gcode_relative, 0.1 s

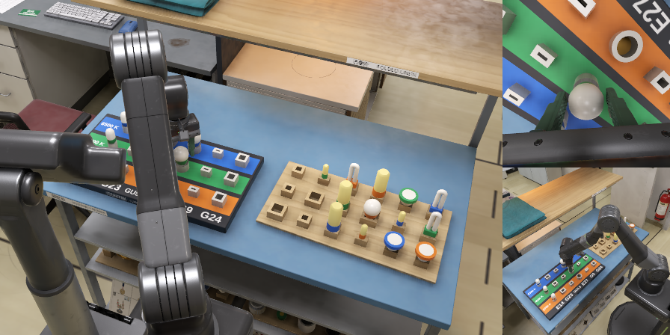R 551 244 933, 0 0 -100, -71 70 0, 53. Base. Camera -411 -335 1997, 66 25 -71, 36 -93 1

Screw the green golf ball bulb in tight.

G91 G1 X0.3 Y-0.3 Z0.1 A0.0 B0.1 C11.5 S52.6
